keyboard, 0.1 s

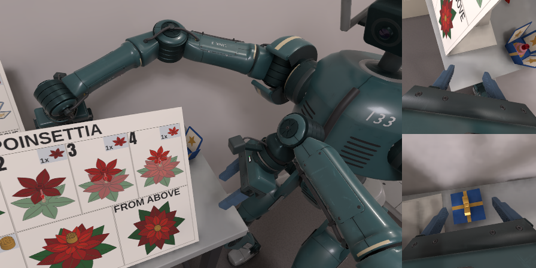R -337 477 542, -29 81 51, 87 -1 50, 102. L 97 444 330, -49 87 3, 6 0 100, 66. Base. Camera 539, 6 65 75, 100 -10 0

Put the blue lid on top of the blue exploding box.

R> a1 f2
